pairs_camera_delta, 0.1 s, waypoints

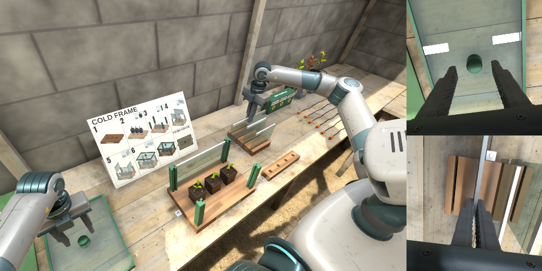R 237 -85 1064, -7 74 67, 60 56 -57, 6. L -386 308 640, -8 74 67, 80 -36 49, 58. Base. Camera 1612, 7 -74 -67

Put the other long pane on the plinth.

R: position x=+0 y=-3 z=-3 rotation rx=+0.4 ry=-0.7 rz=-0.1 grip=-6 | L: position x=+0 y=+0 z=+0 rotation rx=-0.2 ry=+0.3 rz=-0.2 | base forward=+0 left=+0 turn_left=+0.0
